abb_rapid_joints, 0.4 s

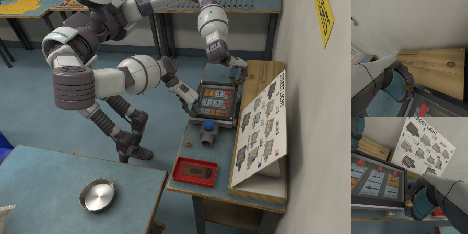R joints 144 41 -125 131 -126 75 -67, 627 -120 916, -1 0 -100, 97 -25 -1, 17, tips 22 37 153, 33 76 154, 9 74 154. L joints 133 32 -113 101 66 -93 126, 784 156 916, 0 0 -100, -56 -83 0, 16, tips 21 -38 153, 34 -74 155, 8 -75 154. Torso joints 395. Base. Camera 995 -906 1769, -35 61 -71, 91 39 -12
T_ROB_R: MoveAbsJ [144.1,41.1,-125.3,131.4,-126.3,74.6,-67.3], vmax, fine, tool0;
T_ROB_R: g_MoveTo 17.2;
T_ROB_R: Set_thumb [21.7,37.2,152.6];
T_ROB_R: Set_index [33.3,76.1,153.9];
T_ROB_R: Set_middle [9.3,73.5,154.0];
T_ROB_L: MoveAbsJ [132.6,32.5,-113.3,101.4,66.3,-92.9,125.6], vmax, fine, tool0;
T_ROB_L: g_MoveTo 15.7;
T_ROB_L: Set_thumb [21.0,-38.4,153.1];
T_ROB_L: Set_index [33.5,-74.4,154.7];
T_ROB_L: Set_middle [8.2,-74.6,154.1];
Set_torso [394.8];
Set_base [0.0,0.0,0.0];

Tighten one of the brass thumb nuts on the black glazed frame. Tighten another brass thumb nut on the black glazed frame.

T_ROB_R: MoveAbsJ [139.4,31.3,-119.4,122.8,-106.6,96.4,-32.1], vmax, fine, tool0;
T_ROB_R: g_MoveTo 1.9;
T_ROB_R: Set_thumb [23.1,56.8,147.2];
T_ROB_R: Set_index [32.1,67.3,151.6];
T_ROB_R: Set_middle [8.6,63.5,150.4];
T_ROB_L: MoveAbsJ [135.1,42.6,-116.4,109.1,55.9,-65.8,89.1], vmax, fine, tool0;
T_ROB_L: g_MoveTo 0.7;
T_ROB_L: Set_thumb [24.0,-56.9,147.2];
T_ROB_L: Set_index [32.1,-63.0,151.3];
T_ROB_L: Set_middle [8.2,-67.1,150.6];
Set_torso [396.0];
Set_base [0.0,0.1,0.0];
